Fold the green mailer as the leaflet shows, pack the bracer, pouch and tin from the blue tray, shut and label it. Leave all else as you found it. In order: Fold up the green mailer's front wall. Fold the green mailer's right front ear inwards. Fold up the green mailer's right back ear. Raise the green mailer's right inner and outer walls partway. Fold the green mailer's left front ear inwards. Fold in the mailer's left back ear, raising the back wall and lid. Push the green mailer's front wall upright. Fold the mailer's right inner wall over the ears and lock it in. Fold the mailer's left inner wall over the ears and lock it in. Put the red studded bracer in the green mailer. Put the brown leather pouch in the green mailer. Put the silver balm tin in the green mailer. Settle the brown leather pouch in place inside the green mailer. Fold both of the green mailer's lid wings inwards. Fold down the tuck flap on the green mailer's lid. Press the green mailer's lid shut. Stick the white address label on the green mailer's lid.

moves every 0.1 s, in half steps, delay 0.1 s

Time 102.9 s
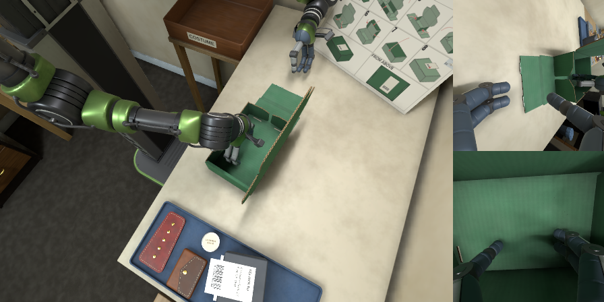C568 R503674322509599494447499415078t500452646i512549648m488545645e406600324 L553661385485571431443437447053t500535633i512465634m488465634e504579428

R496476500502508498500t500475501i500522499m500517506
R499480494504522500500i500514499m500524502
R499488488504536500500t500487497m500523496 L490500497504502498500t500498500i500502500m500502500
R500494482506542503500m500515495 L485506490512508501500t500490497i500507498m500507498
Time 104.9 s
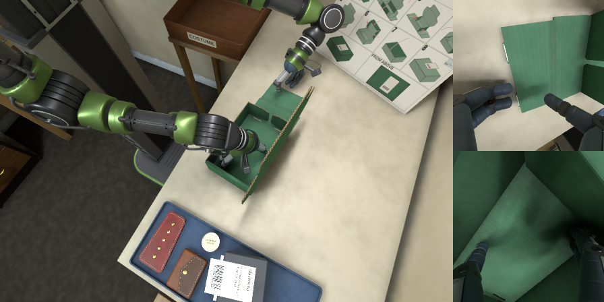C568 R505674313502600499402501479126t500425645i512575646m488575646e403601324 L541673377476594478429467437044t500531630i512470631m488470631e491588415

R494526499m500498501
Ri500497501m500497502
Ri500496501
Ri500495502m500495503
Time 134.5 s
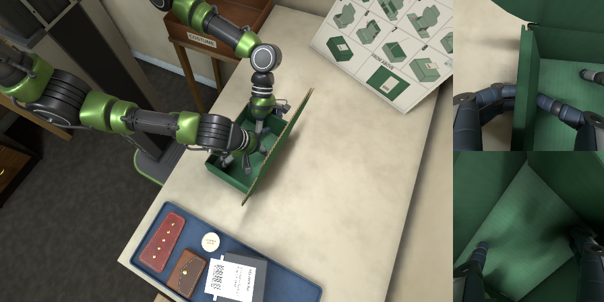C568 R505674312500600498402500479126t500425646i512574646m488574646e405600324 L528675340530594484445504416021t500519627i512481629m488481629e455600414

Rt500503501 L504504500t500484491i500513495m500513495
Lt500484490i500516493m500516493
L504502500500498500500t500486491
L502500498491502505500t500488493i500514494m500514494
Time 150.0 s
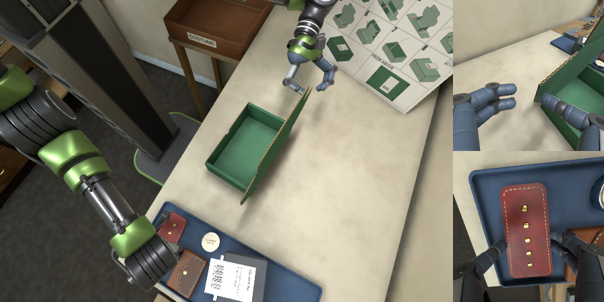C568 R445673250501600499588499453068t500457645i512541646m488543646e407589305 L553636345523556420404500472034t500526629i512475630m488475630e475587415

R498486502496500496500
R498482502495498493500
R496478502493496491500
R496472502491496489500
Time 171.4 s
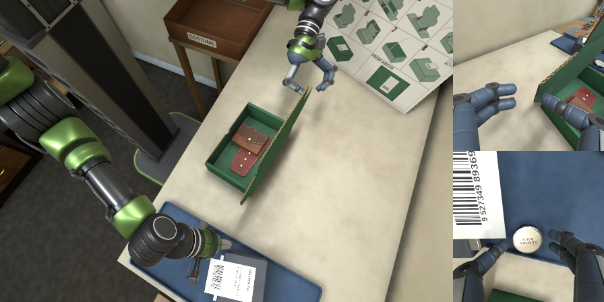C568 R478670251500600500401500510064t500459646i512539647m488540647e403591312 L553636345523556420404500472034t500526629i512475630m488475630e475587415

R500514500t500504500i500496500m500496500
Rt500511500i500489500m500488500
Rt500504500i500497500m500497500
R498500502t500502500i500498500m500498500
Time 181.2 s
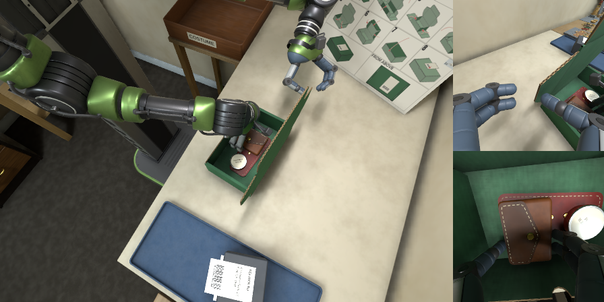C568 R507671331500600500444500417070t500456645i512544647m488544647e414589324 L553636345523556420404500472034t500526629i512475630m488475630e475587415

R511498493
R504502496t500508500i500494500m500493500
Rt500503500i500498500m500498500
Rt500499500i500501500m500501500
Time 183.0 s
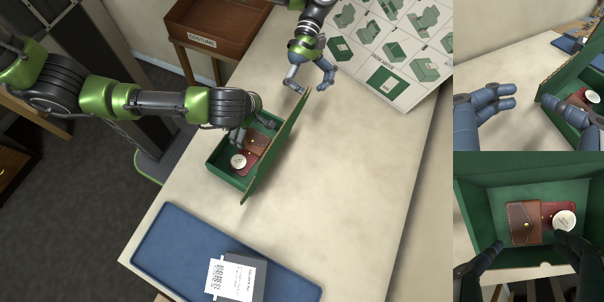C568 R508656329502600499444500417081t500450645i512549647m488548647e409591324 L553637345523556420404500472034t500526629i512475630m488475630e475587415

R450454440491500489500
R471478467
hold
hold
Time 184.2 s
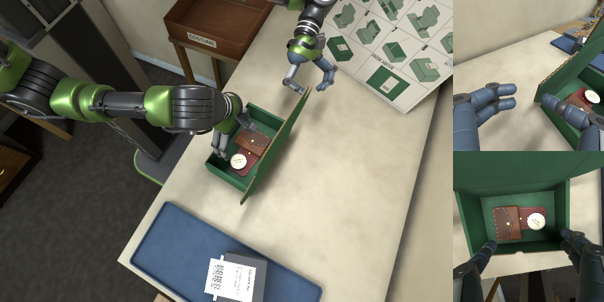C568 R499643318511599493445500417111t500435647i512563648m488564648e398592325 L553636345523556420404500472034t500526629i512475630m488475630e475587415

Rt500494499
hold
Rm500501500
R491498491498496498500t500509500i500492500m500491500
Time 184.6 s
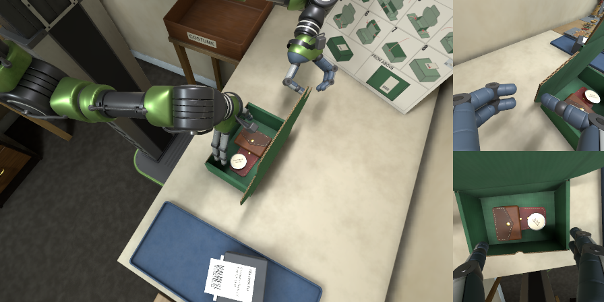C568 R499643318511599493445500417126t500425646i512574647m488574646e398592325 L553636345523556420404500472034t500526629i512475630m488475630e475587415

R476498477498490496500t500512500i500488500m500487500
R464498464497486492500t500511500m500488500
R456496457497482490500t500510499i500490499m500489499
R455496455497480490500t500511500i500490500m500488500
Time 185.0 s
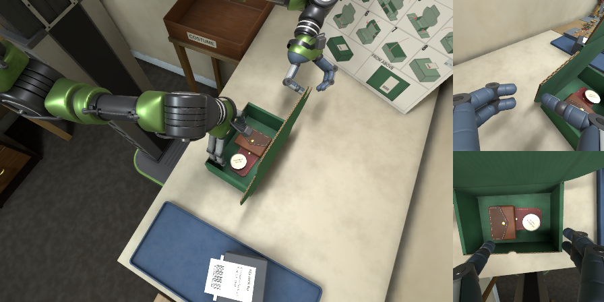C568 R495643314515599492449501414108t500437646i512562647m488561647e395592325 L553637345523556420404500472034t500526629i512475630m488475630e475587415

R457496453497480488500t500511500i500489500m500488500
R457498453497480488500t500511500i500489500m500487499
R457496451498480486500t500511499i500489499m500488494
R457496451498480486500t500511494i500489494m500488489
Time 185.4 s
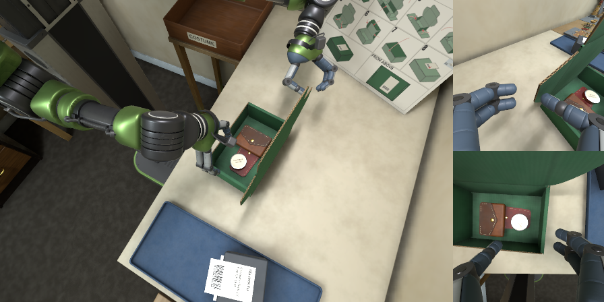C568 R488643305523597493460503408081t500450646i512549647m488546646e389593327 L553636345523556420404500472034t500526629i512475630m488475630e475587415

R459494449498480486500t500512489i500488489m500487486
R462494447498482484500t500512485i500487485m500489489
R466492444498482484500t500511489i500489489m500490494
R470492442498482482500t500511494i500490494m500497498
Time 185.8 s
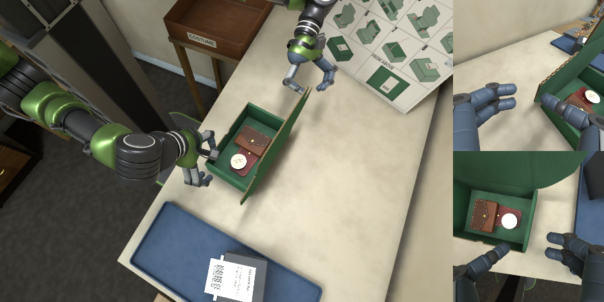C568 R482642297533594495472505404049t500465633i512533634m488530632e386593329 L553636345523556420404500472034t500526629i512475630m488475630e475587415

R475492439498482482500t500503498i500497498m500496500
R481490438498482480500t500504499i500496500m500498500
R487488438498484480500t500502499i500499500
R493488439498484480500t500505498i500497499m500497499
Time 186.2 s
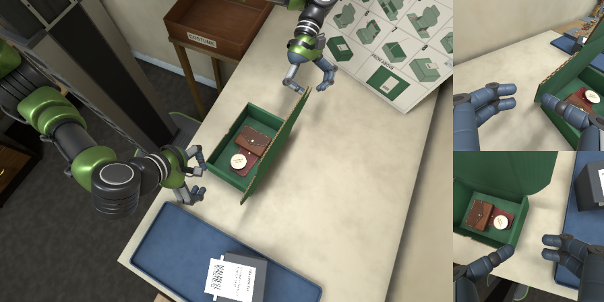C568 R478640286544590499483507402037t500472630i512527631m488526631e387593329 L553636345523556420404500472034t500526629i512475630m488475630e475587415

R500488442498486480500t500501499i500499499m500499499
R510488445498486478500t500500501i500499500m500499500
R522490450496486477500t500499501m500501500
R535490458496488477500
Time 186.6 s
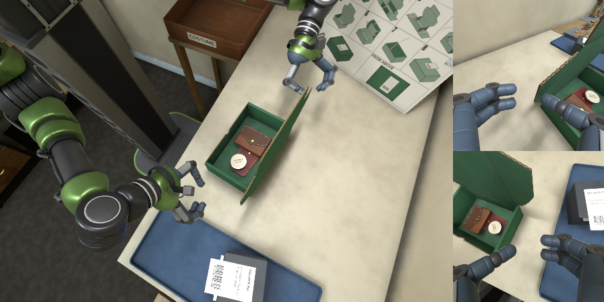C568 R479638276555583503493508401034t500474629i512525630m488524630e391593325 L553636345523556420404500472034t500526629i512475630m488475630e475587415

R542492468496488477500
R547494479497490475500
R548496487497490475500
R547498493497490475500
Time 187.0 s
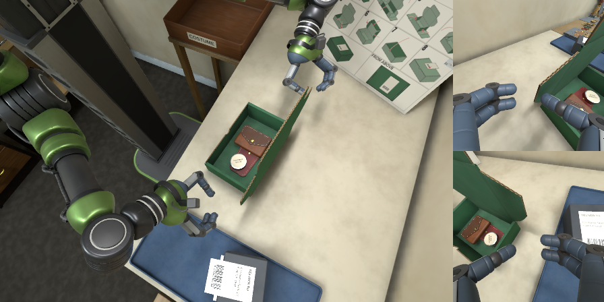C568 R487637271566575505501506400034t500474629i512525631m488525630e396592319 L553636345523556420404500472034t500526629i512475630m488475630e475587415

R547498495496490477500
R545498497496492477500
R547498497496492477500
R545500497496494477500
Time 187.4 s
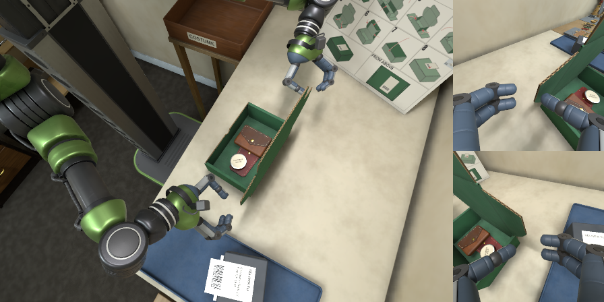C568 R495637270575566508507504400034t500474629i512525631m488525630e400591315 L553636345523556420404500472034t500526629i512475630m488475630e475587415

R540498498496494479500
R530498499496496483500
R516498500
hold
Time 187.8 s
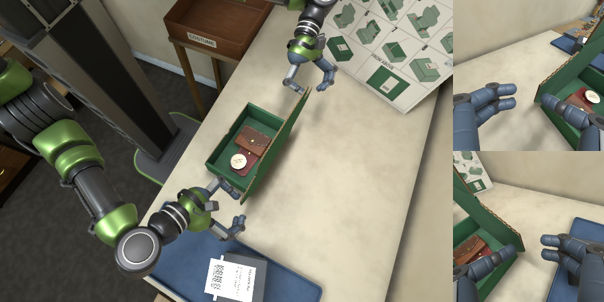C568 R502637269582557509511501401034t500474629i512525631m488525630e403591312 L553637345523556420404500472034t500526629i512475630m488475630e475587415

hold
hold
R510498519 L488500481
R524500535 L478500459
R533500550 L468500444500502500500
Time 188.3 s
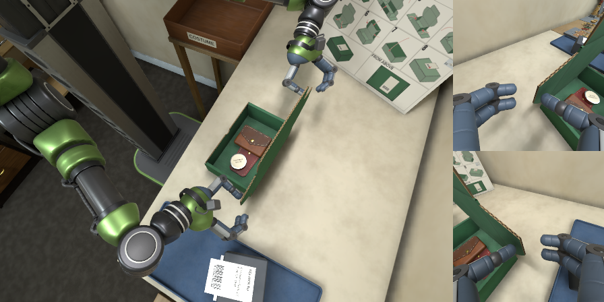C568 R504636271582556509511500401034t500474629i512525631m488525630e403590311 L552637343523556420404500472034t500526629i512475630m488475630e475587415

R533498548500502500500t500503500i500497500m500497500 L468498446t500497500i500503500m500503500
R520498534t500503499i500498500m500498500 L478498465t500497499i500502499m500502499
R506498517t500503500i500497500m500497500 L489496487t500497500i500503500m500503500
R496498502500502498500i500499500m500499500 L498498502498498500500t500499500i500501500m500501500
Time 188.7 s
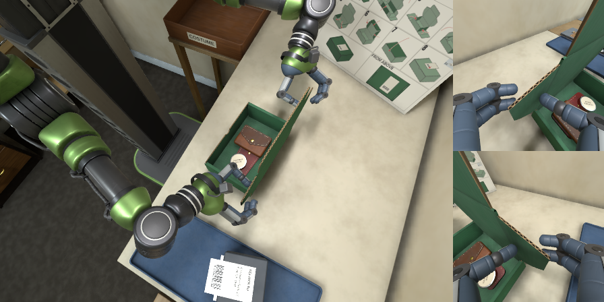C568 R509637277582556508510500401030t500476629i512523631m488523630e403591314 L548637335523556420404500473030t500524629i512477630m488477630e472587413

R492498497500506498500t500504498i500497499m500497499 L499498506498494500500t500498499i500502499m500502499
R490498499500520500500t500501500i500499500m500499500 L497500510500480500500
R487500505500536500500t500503498i500497499m500497499 L491500511500464500500t500497499i500502500m500502500
R485498512500552500500t500502501i500497500m500498501 L483498512500448500500
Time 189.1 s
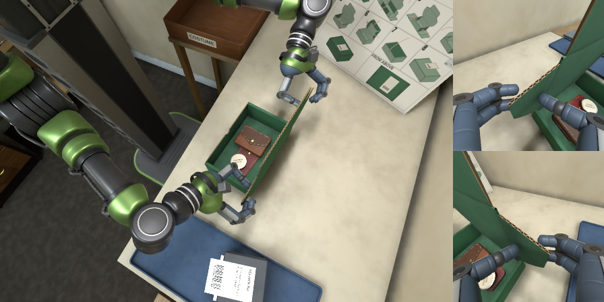C568 R508637277583556505506500400026t500479628i512521630m488521630e401591316 L548637336526556421405500469027t500522628i512478629m488479629e470588414

R480498516500560500500t500502500i500498500m500499500 L479496512500440500500t500498500i500502500m500502500
R480498518500564498500t500505498i500497499m500496499 L477496512500436498500t500497499m500503499
R482498518500564498500t500508495i500495497m500492496 L475498509498436498500t500497499i500503499m500505498
R484498520500562498500 L475498507498438498500t500496499
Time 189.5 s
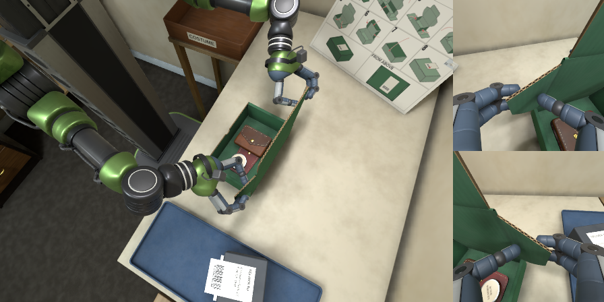C568 R505637279579557475469500405022t500481628i512518630m488522631e390593327 L545637338553556436423500437024t500521628i512480630m488478631e454592419

R485498523500556500500t500507497i500495498m500490496 L473498505498444500500m500506498
R487498527498542498500t500505499 L470498501500456500500t500496498i500503499m500507497
R489498531498528498500t500504500i500497500m500491496 L466498498498472500500t500496499m500508497
R492498533t500504500i500497500m500491496 L465498492t500496499i500503499m500508497
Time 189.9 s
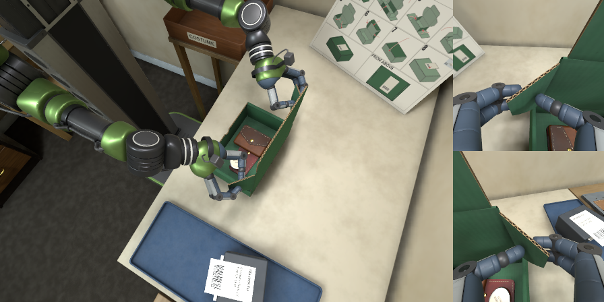C568 R503637282567556452442500418011t500487625i512513627m488518630e379592332 L542637339570556455446500416019t500517627i512483629m488480630e441593425

R498496536500500498500i500497500m500491497 L463498488498502500500t500495499i500503500
R504496537500488500500t500503500i500497500 L466500482500512500500t500495499i500504500m500507498
R508498537500480500500t500504499m500495499 L468500478500520500500t500495498i500504499m500507497
R510498533500478500500t500501500i500500501m500497500 L472500479500522500500t500496499i500505499m500509498
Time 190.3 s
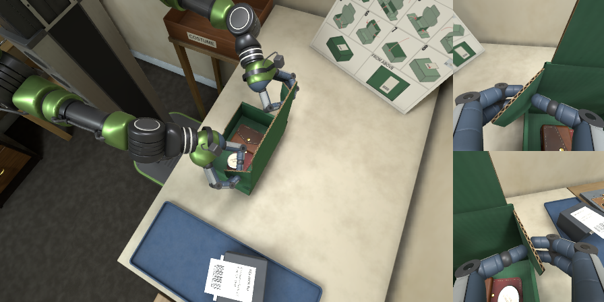C568 R502637288568556452442500418004t500490625i512510627m488512628e376591333 L536636337570556455445500416010t500512626i512487628m488482630e437592427

R509498527500480500500t500498504i500504503m500503502 L478500479500520500500t500498500i500503500m500508498
Rt500499505m500504503 Lt500498500i500503500m500508498
R501502506t500500504m500504502 Li500503499m500506498
R500502502500496500500t500503502i500499500 L496500498500504500500t500496499i500506498m500507498
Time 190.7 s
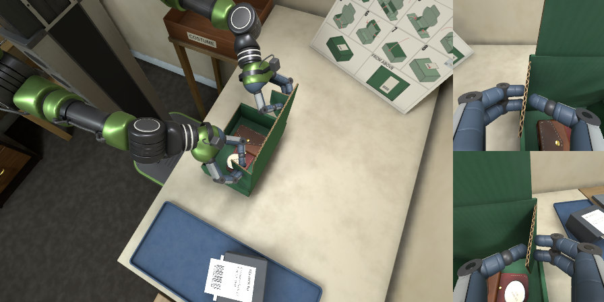C568 R504636292572556459450500413008t500490629i512517631m488514630e376591332 L533636335565556448438500422004t500509625i512488629m488488629e438592427

R498502500t500503500i500499499m500500501 Li500506498
Rt500503498i500496498m500497499 Lt500497499i500506498m500506498
Rt500505495i500492496m500494497 Lt500497499i500506498m500506498
Rt500507494i500490496m500492496 Li500506498
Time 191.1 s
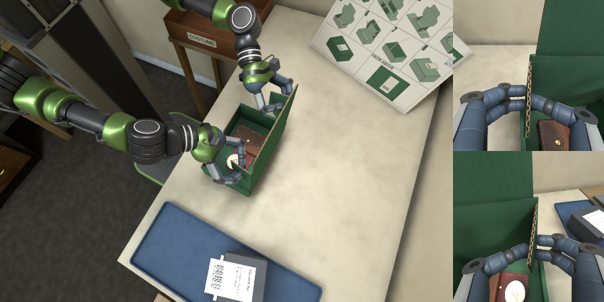C568 R504636292572556459451500413005t500493629i512517631m488514631e376592332 L533637335565556448437500422000t500507625i512490629m488490629e438592427

Ri500491495 Lt500496499
R500500502i500490496m500493497 Li500506498m500506498
Rt500505497 Lm500507497
Li500507497
hold
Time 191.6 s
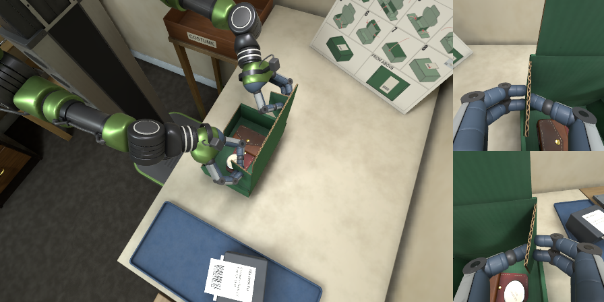C568 R504636291572556459451500413001t500496627i512516631m488513630e376592332 L533636335565556448437500422000t500506626i512490629m488490629e438592427

R496502504500494498500 L494502497498498498500
R489506507497488494500 L488504497497490494500
R481510510493484487500 L478506498491488489500
R474514515490488481500 L470510501488492483500
R472520519488492477500 L465514504484498478500
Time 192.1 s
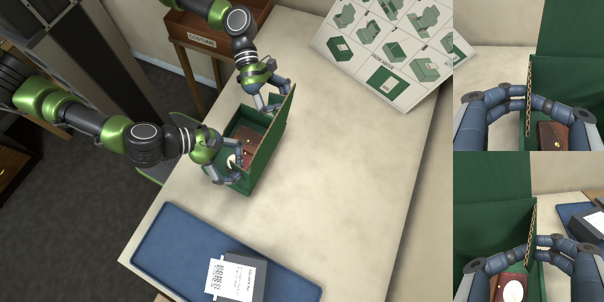C568 R503637292575554461453500412001t500496627i512516631m488513630e375591333 L532637335568553449440500420000t500506626i512490629m488490630e436592429

R472524521487496474500 L463518508485500476500t500496497
R476522517488498477500 L469518509486502478500
R485516510
L490508497497502494500
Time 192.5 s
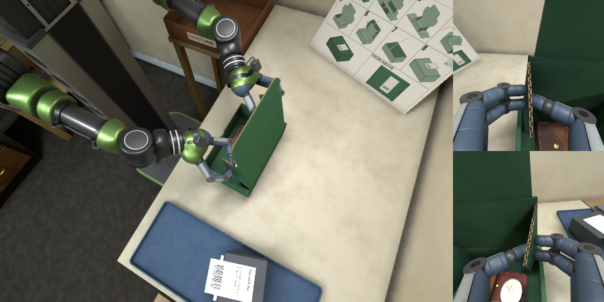C568 R498639294583539460456500410002t500496627i512516631m488513630e370590336 L527638337576538447443500418000t500506626i512489630m488490630e431591433

hold
L495504493
hold
R500506504500498498500 L493506493500502498500
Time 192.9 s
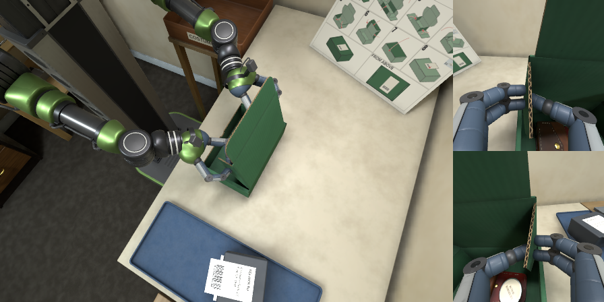C568 R497640295584536459456500410001t500496627i512516631m488512630e370590336 L526639337577535447443500418000t500506626i512489630m488490630e431591434

R493514509495498489500 L486512498493504491500
R483526512490496479500 L475522505486504480500m500508495
R476536515485496470500 L471530511483504474500
R474540513483498468500 L470534513481502470500
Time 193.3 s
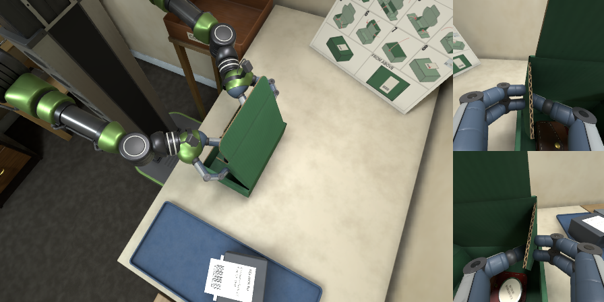C568 R495642296587528459457500410002t500496627i512516630m488512630e369590337 L524640339578527444442500418000t500506626i512488630m488490630e430591434

R479538508485498468500 L477534512481500470500
R483534504487500470500t500503498i500493497m500494497 L483530510481500474500
R490524499490500479500t500501499i500498499m500498499 L491520507486500480500i500508497
Rt500499500i500501500m500501500 Li500507498
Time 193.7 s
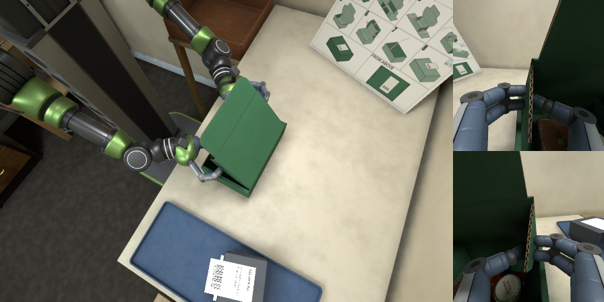C568 R491648297590509457457501410001t500496627i512515630m488512630e372590336 L520645341581508442442500418000t500506626i512490629m488490630e431591434

Rt500498500i500503501m500502500 Lt500496498
Rt500496500i500505501m500504500 L500500498m500509495
Rt500495500i500506500m500504500
Rt500483502i500512500m500513500
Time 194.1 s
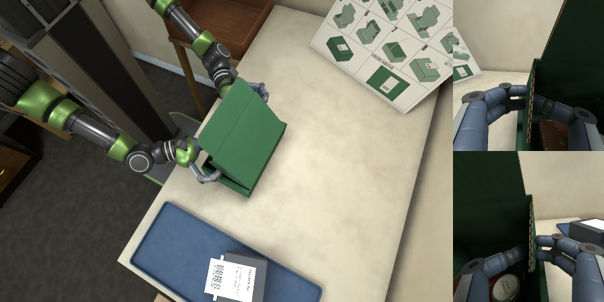C568 R491649297590506457457500410007t500493627i512518631m488516630e374591335 L520646341582505442442500418000t500506626i512491629m488490630e432592433

R500498500t500479502i500514502m500519500
Rt500482502i500509500m500519499
Ri500502500m500507500
Ri500499499m500498500
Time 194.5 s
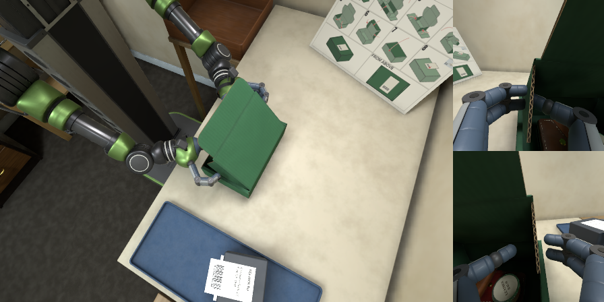C568 R491649297590505457457500410042t500473629i512530631m488534630e374591335 L520646341582505442442500418000t500506626i512491629m488490630e432592433

hold
Rt500499500m500496500
hold
R496500502
R477498508503500506500
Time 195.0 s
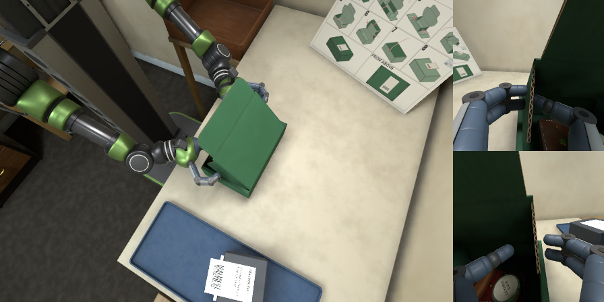C568 R491649297590505457457500410042t500470629i512529631m488530630e374591335 L520646341582505442442500418000t500507626i512491629m488490630e432592433

R454494517507500513500
R437492523510500517500
R430490529508498519500
R425476544489480523500
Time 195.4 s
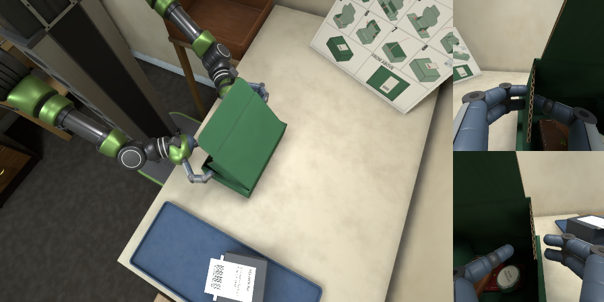C568 R487648299590511458457500410042t500470629i512529631m488530630e367589339 L520646341582505442442500418000t500507626i512491629m488490630e432592433

R423460562469462527500
R431440575452448533500
R447424579443446540500
R476406574435448545500
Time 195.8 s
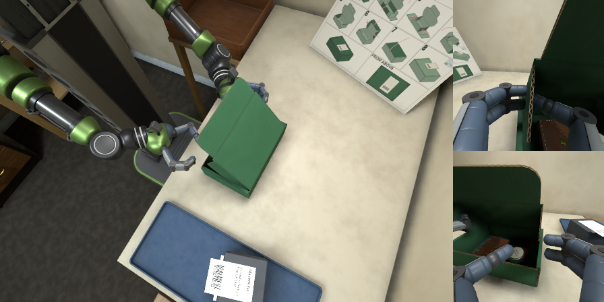C568 R473642309593521471475483405042t500470629i512529631m488530630e355583350 L520646341582505442442500418000t500507626i512491630m488491630e432592433

R503392565430452547500
R530386554427460546500 Lt500494496i500505498m500509494
R550386544425470544500
R571398534423482540500
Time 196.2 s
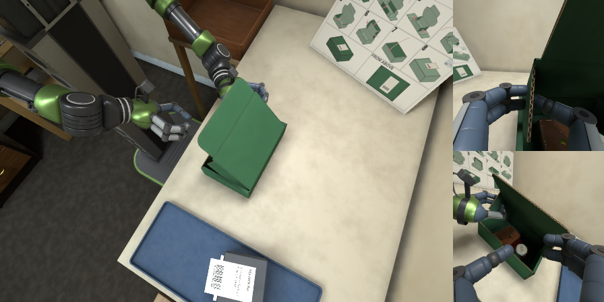C568 R471628321592537487508450414042t500470629i512529631m488530630e344579344 L520646341582505442442500418000t500507626i512491630m488491630e432592433

R588414526426490534500
R601434517428498528500
R607452512433504523500
R604466507440508518500
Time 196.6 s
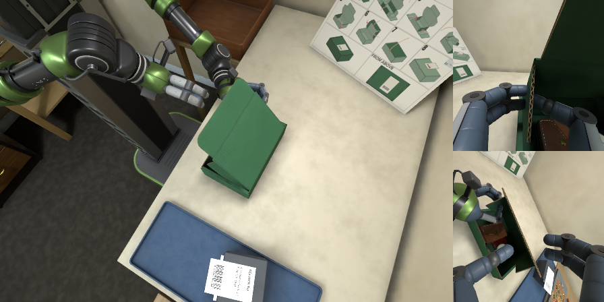C568 R485611327583551476534421449042t500470629i512529631m488530630e361588324 L520646341582504442442500418000t500507626i512491630m488491630e432592433

R590476506448508514500
R560484505467506508500
R528492501483504504500
hold
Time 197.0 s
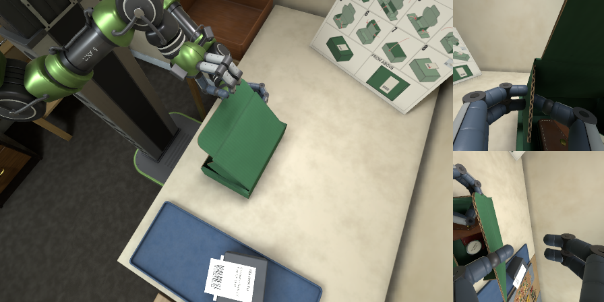C568 R501606328577548457540412474042t500470629i512529631m488530630e386593326 L520646341581504442442500418000t500507626i512491630m488491630e432592433

hold
hold
hold
R481530506502500504500
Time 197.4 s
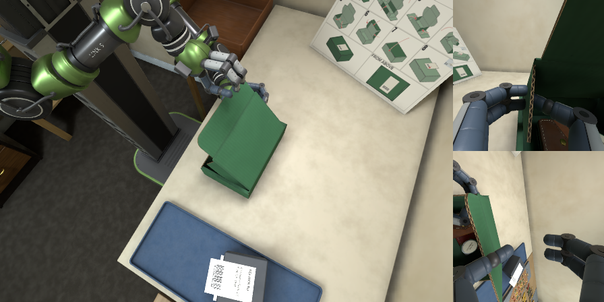C568 R502606328576547455540412476042t500470629i512529631m488530630e388593326 L520646341582504442442500418000t500507626i512491630m488491630e432592433

R467558510503500506500
R462574512507500511500
R471568511509500513500
R483568504510500517500
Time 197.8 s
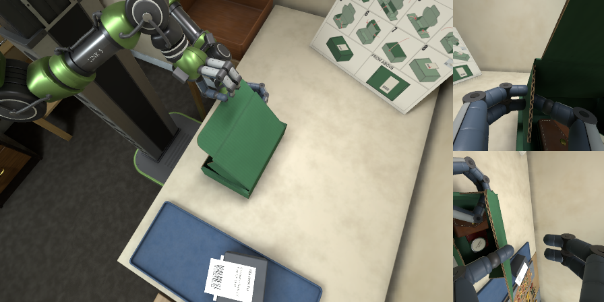C568 R498613329575550456543413474041t500472628i512529631m488530630e384592325 L520646341582505442442500418000t500507626i512491630m488491630e432592433

R494568499510500519500t500496502
R505566494514500524500t500495503
R511560493515500526500t500494503
R515550490517500528500t500495503
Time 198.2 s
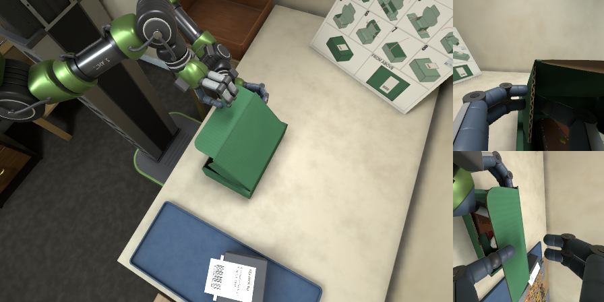C568 R495624330568561460553421469040t500472628i512529631m488530630e385593326 L520646341582504442442500418000t500507626i512491630m488491630e433592432

R519542488517500528500
R522534486515500526500t500496502
R520528486514500524500t500496502
R515520490512500519500 Li500504499
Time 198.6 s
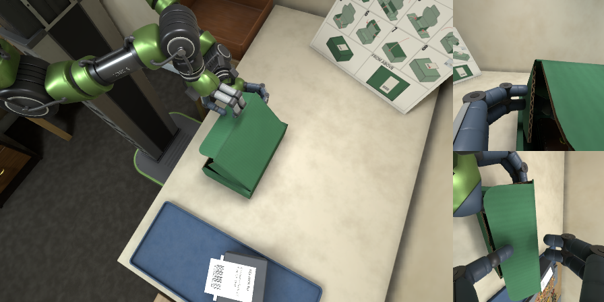C568 R498632329557575467565434462043t500470630i512529631m488530630e394593327 L520646341582504442442500418000t500507626i512491630m488491630e433592432

R511514493510500517500 Lt500495497i500503499m500507495
R507510495 Lt500498499i500501500m500502499
Lt500501500i500499500m500499500
Lt500502500i500498500m500498500
